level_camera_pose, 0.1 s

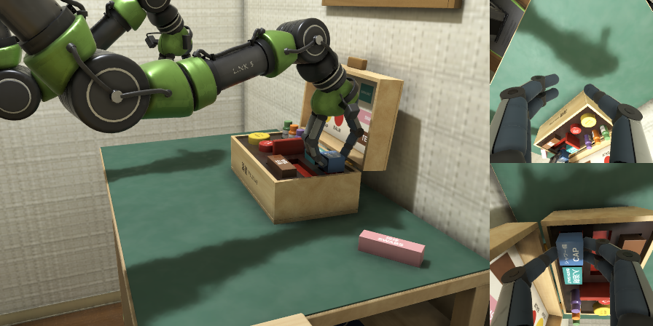R 168 287 831, 3 99 10, -95 6 -31, 31, tips 0 -26 145, 12 23 146, -12 22 147. L -159 206 1064, 0 100 0, 58 0 82, 36, tips 0 27 145, 12 -26 146, -12 -26 146. Base. Camera 397, 0 34 94, 100 0 0
R542572458503599510405506469031t500500500i500500500m500500500 L460551516500600500558500582036t500500500i500500500m500500500 B500500500

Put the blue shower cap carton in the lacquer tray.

R542572458503599510405506469017t500507498i500493498m500492498 L460551516500600500558500582037
